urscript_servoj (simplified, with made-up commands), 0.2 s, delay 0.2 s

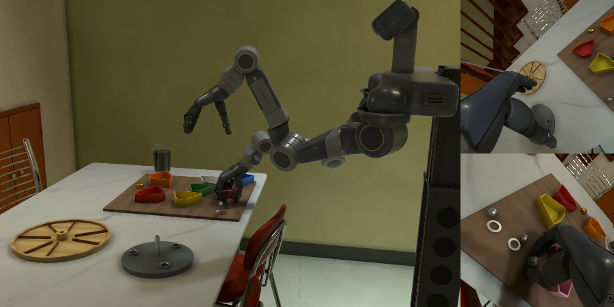R joints 42 49 -74 87 34 -65 21, 574 -153 28, 0 0 -100, 97 26 0, 29, tips 15 25 124, 24 69 125, 6 69 125, -10 41 66, -22 39 60. L joints -27 75 22 86 -33 -116 -12, 564 124 338, 0 0 -100, -100 0 0, 96, tips 15 12 123, 21 -106 124, 4 -106 125, -12 -107 122, -28 -104 102. Torso joints 583. Base. Camera 131 1480 627, 25 -94 -25, -96 -26 1
right: servoj([0.7374, 0.8556, -1.2868, 1.5160, 0.5990, -1.1381, 0.3684])
right: rq_move(177)
right: set_thumb([0.015, 0.025, 0.124])
right: set_index([0.024, 0.069, 0.125])
right: set_middle([0.006, 0.069, 0.125])
right: set_ring([-0.010, 0.041, 0.066])
right: set_little([-0.022, 0.039, 0.060])
left: servoj([-0.4726, 1.3125, 0.3827, 1.4977, -0.5765, -2.0181, -0.2151])
left: rq_move(0)
left: set_thumb([0.015, 0.012, 0.123])
left: set_index([0.021, -0.106, 0.124])
left: set_middle([0.004, -0.106, 0.125])
left: set_ring([-0.012, -0.107, 0.122])
left: set_little([-0.028, -0.104, 0.102])
set_torso([0.583])
set_base([0.000, 0.000, 0.0000])

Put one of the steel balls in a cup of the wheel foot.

right: rq_move(208)
right: set_thumb([0.015, 0.032, 0.124])
right: set_index([0.024, 0.062, 0.125])
right: set_middle([0.006, 0.063, 0.125])
right: set_ring([-0.010, 0.040, 0.066])
